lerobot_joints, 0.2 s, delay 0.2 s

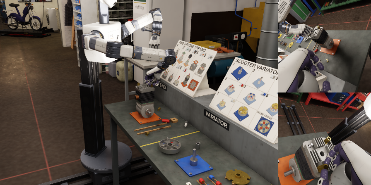R joints 91 34 -101 66 117 -112 -143, 538 -263 214, 0 0 -100, -100 6 0, 2, tips 17 35 105, 18 60 108, 6 45 64, -10 41 57, -22 41 52. L joints 124 53 -115 129 114 -44 -12, 390 93 323, 0 0 -100, -21 98 0, 15, tips 17 -26 106, 17 -68 107, 7 -43 74, -10 -40 66, -22 -40 59. Torso joints 803. Base. Camera 1137 -1716 787, -40 84 -36, 91 43 -1
{"right_j1.pos": 91.3, "right_j2.pos": 34.2, "right_j3.pos": -101.0, "right_j4.pos": 65.5, "right_j5.pos": 116.8, "right_j6.pos": -111.5, "right_j7.pos": -143.5, "right_grip.pos": 3, "right_thumb_x.pos": 17.4, "right_thumb_y.pos": 35.1, "right_thumb_z.pos": 104.8, "right_index_x.pos": 18.4, "right_index_y.pos": 60.3, "right_index_z.pos": 107.5, "right_middle_x.pos": 6.3, "right_middle_y.pos": 44.8, "right_middle_z.pos": 63.6, "right_ring_x.pos": -9.8, "right_ring_y.pos": 40.8, "right_ring_z.pos": 57.2, "right_little_x.pos": -21.6, "right_little_y.pos": 40.9, "right_little_z.pos": 51.8, "left_j1.pos": 123.5, "left_j2.pos": 53.4, "left_j3.pos": -115.1, "left_j4.pos": 128.9, "left_j5.pos": 114.0, "left_j6.pos": -44.1, "left_j7.pos": -11.6, "left_grip.pos": 15, "left_thumb_x.pos": 16.6, "left_thumb_y.pos": -26.1, "left_thumb_z.pos": 106.3, "left_index_x.pos": 17.1, "left_index_y.pos": -68.2, "left_index_z.pos": 107.3, "left_middle_x.pos": 6.5, "left_middle_y.pos": -43.3, "left_middle_z.pos": 73.9, "left_ring_x.pos": -9.5, "left_ring_y.pos": -40.0, "left_ring_z.pos": 66.1, "left_little_x.pos": -21.6, "left_little_y.pos": -39.5, "left_little_z.pos": 59.2, "t1.pos": 803.1, "forward.pos": 0.0, "left.pos": 0.0, "turn_left.pos": 0.0}

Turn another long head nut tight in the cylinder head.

{"right_j1.pos": 90.4, "right_j2.pos": 43.7, "right_j3.pos": -98.9, "right_j4.pos": 69.2, "right_j5.pos": 128.1, "right_j6.pos": -94.9, "right_j7.pos": -110.2, "right_grip.pos": 0, "right_thumb_x.pos": 18.5, "right_thumb_y.pos": 40.7, "right_thumb_z.pos": 102.0, "right_index_x.pos": 20.0, "right_index_y.pos": 50.8, "right_index_z.pos": 102.5, "right_middle_x.pos": 6.3, "right_middle_y.pos": 45.1, "right_middle_z.pos": 62.3, "right_ring_x.pos": -10.3, "right_ring_y.pos": 42.1, "right_ring_z.pos": 56.2, "right_little_x.pos": -21.6, "right_little_y.pos": 41.9, "right_little_z.pos": 50.6, "left_j1.pos": 122.8, "left_j2.pos": 53.5, "left_j3.pos": -114.2, "left_j4.pos": 128.9, "left_j5.pos": 113.6, "left_j6.pos": -44.5, "left_j7.pos": -11.2, "left_grip.pos": 15, "left_thumb_x.pos": 16.6, "left_thumb_y.pos": -25.9, "left_thumb_z.pos": 106.3, "left_index_x.pos": 16.8, "left_index_y.pos": -68.2, "left_index_z.pos": 107.2, "left_middle_x.pos": 6.5, "left_middle_y.pos": -43.4, "left_middle_z.pos": 73.7, "left_ring_x.pos": -9.6, "left_ring_y.pos": -40.1, "left_ring_z.pos": 66.1, "left_little_x.pos": -21.4, "left_little_y.pos": -39.5, "left_little_z.pos": 58.8, "t1.pos": 802.9, "forward.pos": 0.1, "left.pos": 0.1, "turn_left.pos": 0.0}
